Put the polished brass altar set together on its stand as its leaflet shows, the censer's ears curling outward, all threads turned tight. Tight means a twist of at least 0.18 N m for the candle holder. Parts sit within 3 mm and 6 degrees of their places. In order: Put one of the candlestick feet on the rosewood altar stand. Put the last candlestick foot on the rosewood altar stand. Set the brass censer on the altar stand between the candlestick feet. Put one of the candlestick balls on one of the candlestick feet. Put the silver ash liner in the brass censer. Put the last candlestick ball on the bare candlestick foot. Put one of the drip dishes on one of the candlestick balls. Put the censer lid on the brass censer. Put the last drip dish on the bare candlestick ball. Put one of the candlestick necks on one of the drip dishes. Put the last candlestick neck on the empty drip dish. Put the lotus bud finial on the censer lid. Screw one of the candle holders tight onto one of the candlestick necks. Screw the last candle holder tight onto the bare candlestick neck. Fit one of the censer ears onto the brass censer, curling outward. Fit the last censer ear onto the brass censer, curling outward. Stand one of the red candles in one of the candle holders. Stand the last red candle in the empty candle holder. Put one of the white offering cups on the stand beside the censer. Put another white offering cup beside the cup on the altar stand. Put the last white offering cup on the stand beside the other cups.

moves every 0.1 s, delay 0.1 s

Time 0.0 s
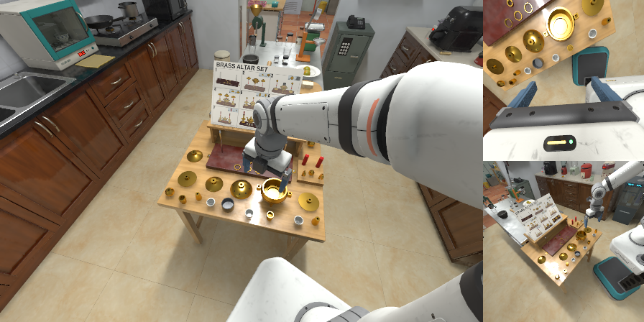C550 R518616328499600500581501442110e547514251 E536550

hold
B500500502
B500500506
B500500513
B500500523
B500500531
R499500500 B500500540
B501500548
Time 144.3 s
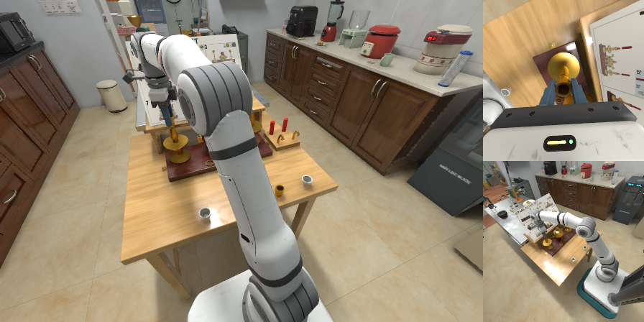C543 R437588395499600500489500599029e491532319 E477543

R500505500
R500504500
R500500500
hold
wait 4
R500500500500503500500
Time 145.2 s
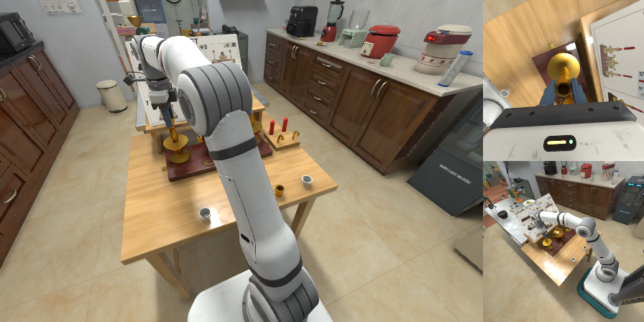C543 R437589395499600500489500599029e491532320 E477543

R500500499500522500500
R500500499500542500500
R500500500500551500500
R500500500500553500500
R500500500500554500500
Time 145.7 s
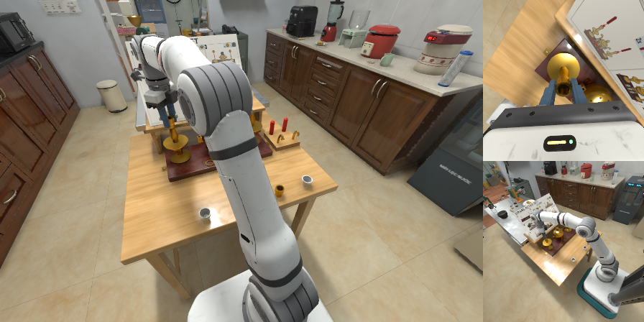C543 R437589395499600500540501592029e491532319 E477543

R500500500500553500500
R501500500501553500500
R501500500501553500500
R501500500500553500500
R501500500500554500500
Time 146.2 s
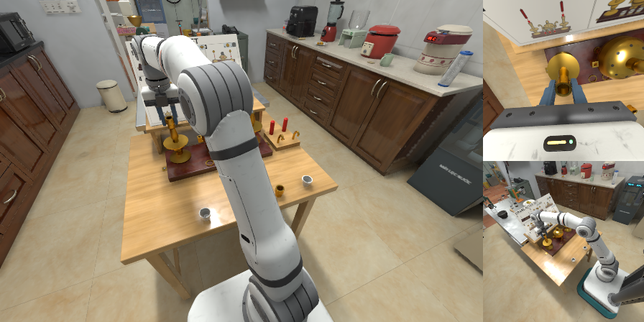C543 R437589395499600500599501517029e492532319 E477543

R501500500500554500500
R501500500500553500500
R501500500500553500500
R501500500500553500500
R502500500500553500500
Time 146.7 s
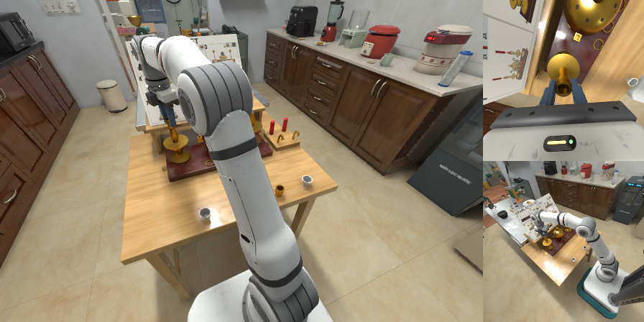C543 R437590395499600500568501426029e492532319 E477543

R502500500500553500500
R502500500500554500500
R502500500500554500500
R502500499500553500500
R502500499500549500510
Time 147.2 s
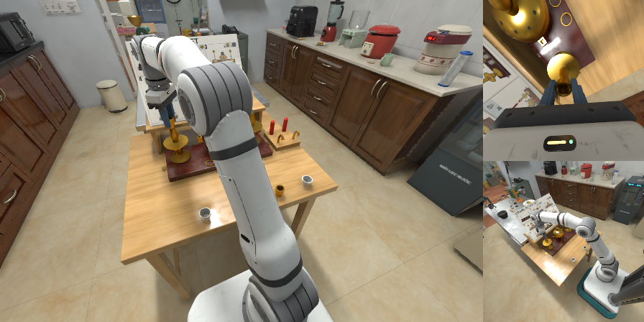C543 R437590395499600500475500403029e492532319 E477543

R502500499500531500500
R502500499500512500500
hold
hold
hold
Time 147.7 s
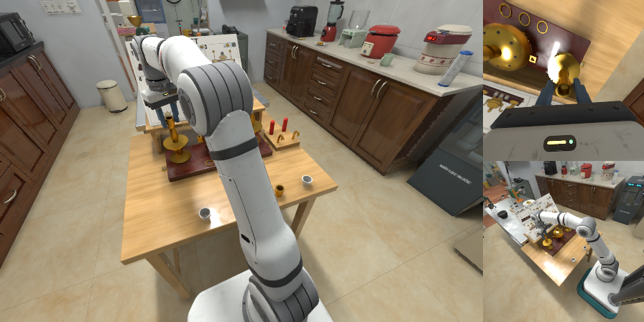C543 R437590395499600500433500426039e492532319 E477543

R500500500500476500500
R500500500500453500500
R500500500500445500500
R500499500500445500500
R500499500500444500500
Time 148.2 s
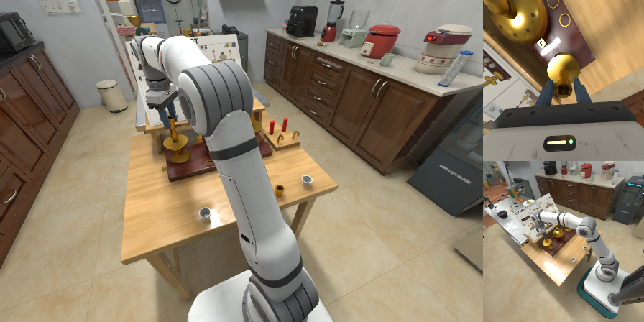C543 R437590395499600500491500400039e492532319 E477543

R500500500500444500500
R500500500500444500500
R500500500500444500500
R500500500500444500500
R500500500500444500500
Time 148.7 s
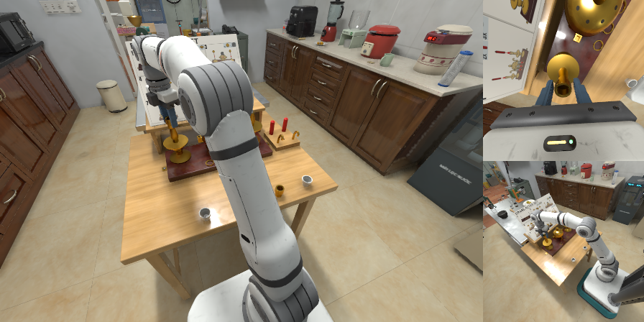C543 R437590395499600500582501443039e492532319 E477543

R500500499500444500500
R500500499500445500500
R500499500500445500500
R500499500500444500500
R500500500500444500500
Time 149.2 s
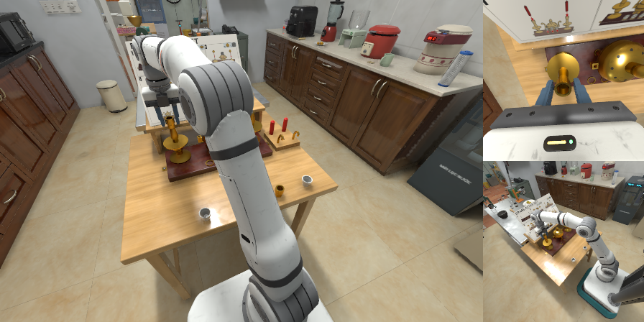C543 R437590395499600500591501542039e492532319 E477543

R500500500500444500500
R500500500500444500500
R500500500500444500500
R500500500500444500500
R500500500500444500500
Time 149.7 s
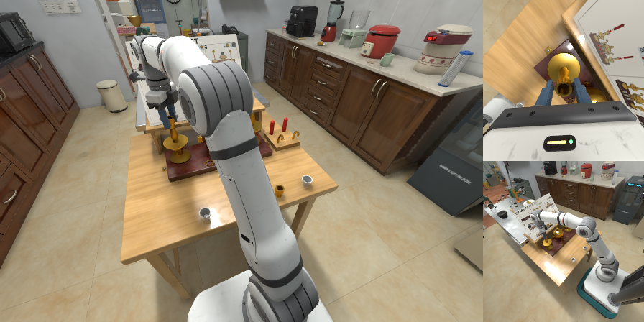C543 R437590395499600499509501600039e492532319 E477543

R501499500501444500500
R500499500501444500500
R500500499500445500500
R500500500500445500500
R500500500500444500500
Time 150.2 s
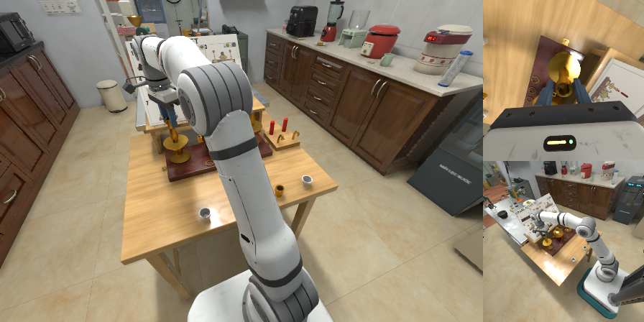C543 R437590395499600500413499550039e492532319 E477543

R500499500500444500500
R500500500500444500500
R500500500500448500500
R500500500500467500500
hold
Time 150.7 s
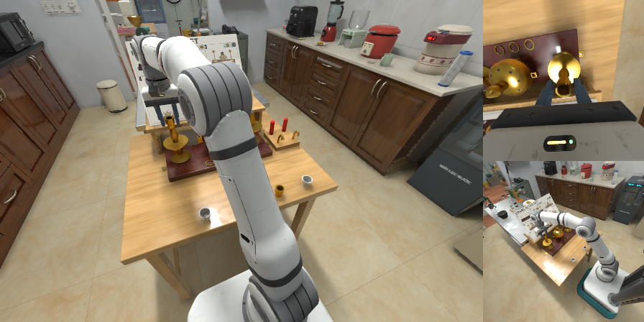C543 R437590395500600500406500465039e491532319 E477543

hold
R500499499500500500461
hold
R500500500
hold
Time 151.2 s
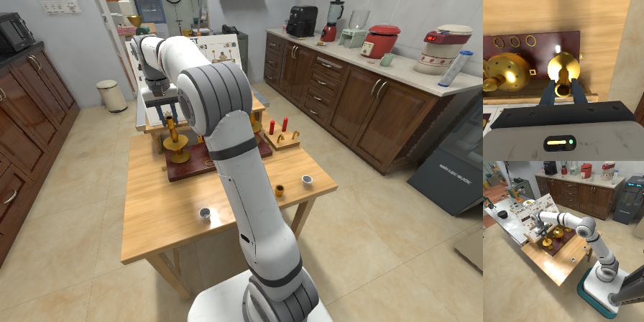C543 R437590395500600500408500460030e491532319 E477543

hold
hold
R501500500500524500500
R501500500500547500500
R501500500500555500500
R501500500500556500500
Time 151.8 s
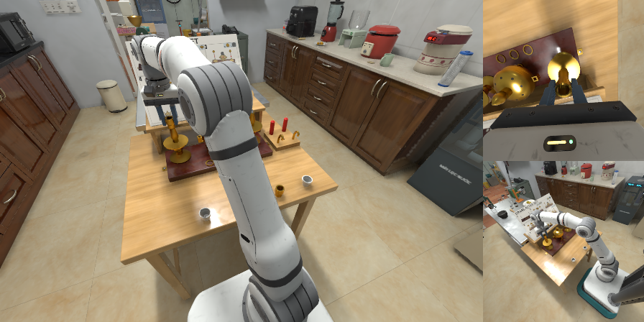C543 R437590395499600500400499493030e492532319 E477543

R501500500500556500500
R501500500500556500500
R501500500500556500500
R502500500500556500500
R502500500500557500500
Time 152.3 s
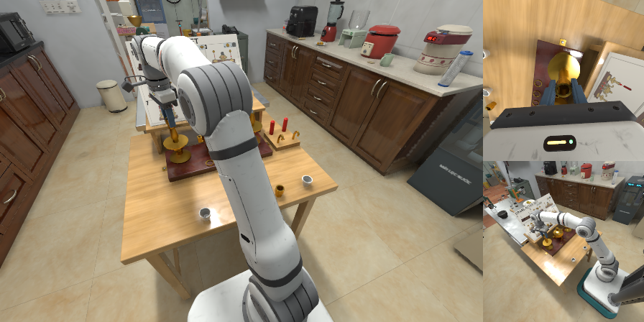C543 R437590395499600500443500582030e492532319 E477543

R502500500500557499500
R502500500500556499500
R502500500500556500500
R502500499500556500500
R502500499500556500500
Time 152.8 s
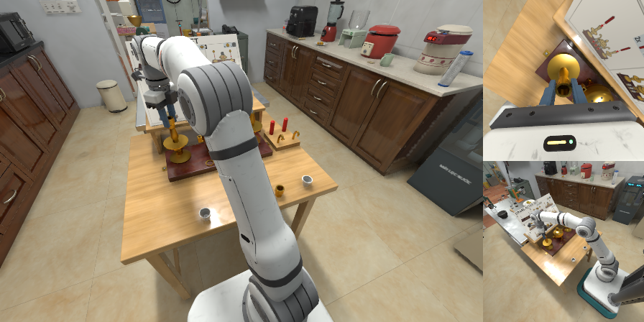C543 R437590395499600500552501585030e492532319 E477543

R502500499500556500500
R502500499500557500500
R502500499500557500500
R501500499500556500500
R501501499500556500500
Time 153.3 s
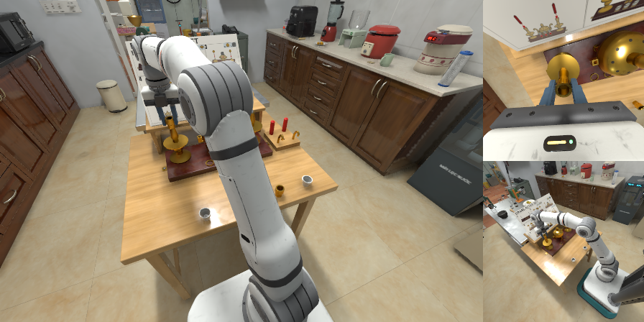C543 R437590395499600501600501497030e492532319 E477543

R501501499500556500500
R501501499500556500500
R501501499500556500500
R500501499500556500500
R500501499500556500500
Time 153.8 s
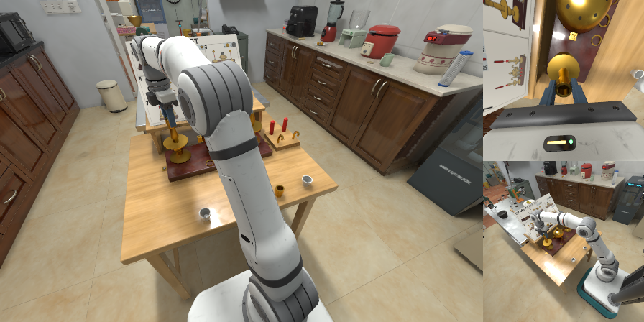C543 R437590395499600501557501418030e492532319 E477543

R500501499500556500500
R500501499500556500500
R500501499500556500500
R500501500500552500510
R500501500500533500500
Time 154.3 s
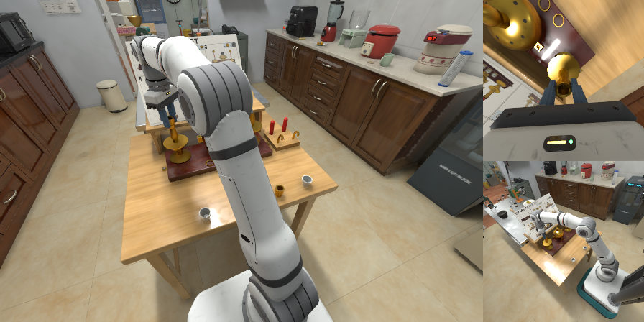C543 R437590395500600500458500409030e491532319 E477543

R500500500500512500500
R500500500500502500500
hold
hold
hold
R500499500500477500500
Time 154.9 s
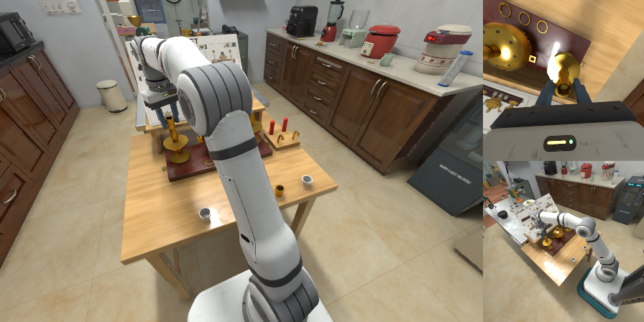C543 R437590395500600500433500426040e491532319 E477543

R500499500500454500500
R500500499500445500500
R500500499500444500500
R500500500500444500500
R500500500500444500500
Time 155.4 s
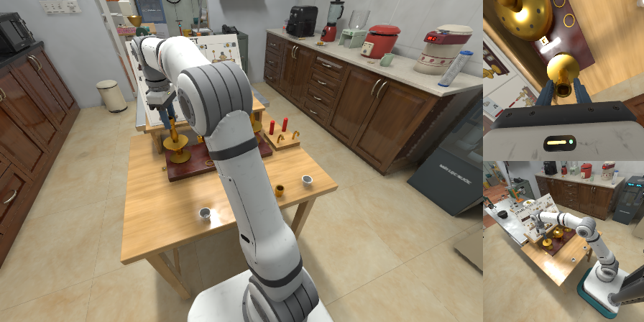C543 R437590395500600500502500400040e491532319 E477543

R501500500500444500500
R500499500500444500500
R500499500499444500500
R500500500499444500500
R500500500500444500500
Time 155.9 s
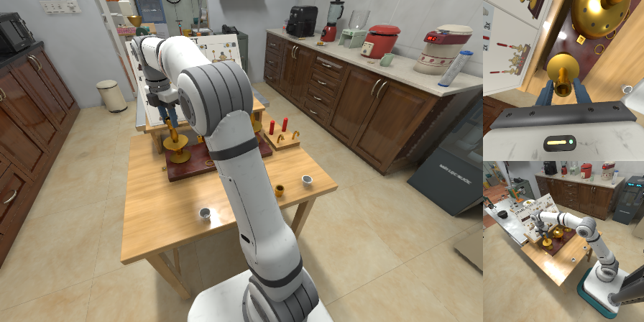C543 R437590395499600500587501452040e492532319 E477543

R500500500500444500500
R500500500500444500500
R500500500500445500500
R500500499500445500500
R500500499500444500500
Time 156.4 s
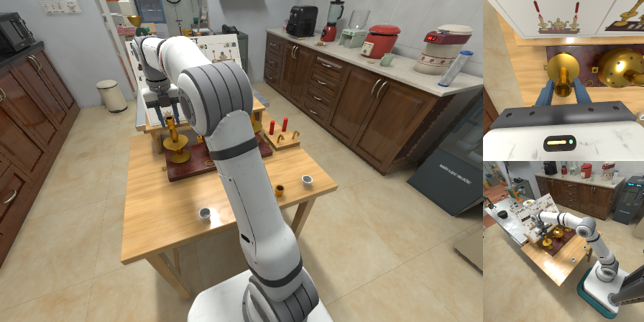C543 R437590395499600500586501551040e492532319 E477543

R500500500500444500500
R501499500500444500500
R501499500500444500500
R500500500500444500500
R500500500500444500500
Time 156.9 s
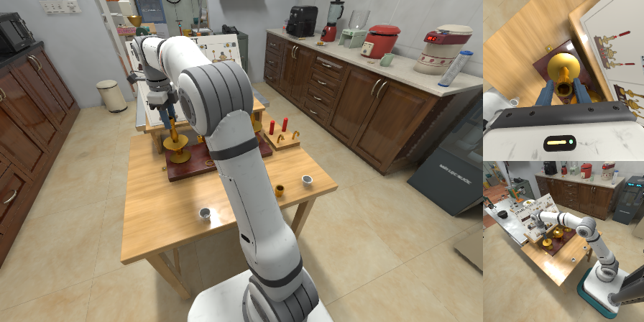C543 R437590395499600500499500600040e492532319 E477543

R500500500500444500500
R500500500500444500500
R500500500500445500500
R500500500500445500500
R500499500500444500500
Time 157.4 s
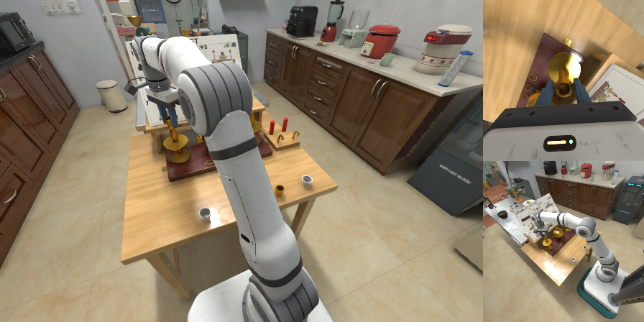C543 R437590395499600500413500549040e491532319 E477543

R500499500500444500500
R500500500500448500500
R500500499500467500500
hold
hold
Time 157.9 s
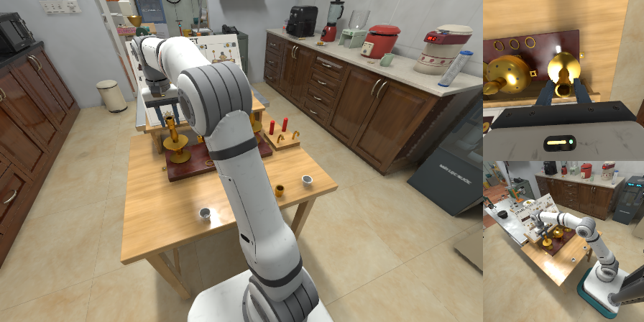C543 R437590395500600500407500462040e491532319 E477543

R500500500500500501461
hold
hold
hold
hold
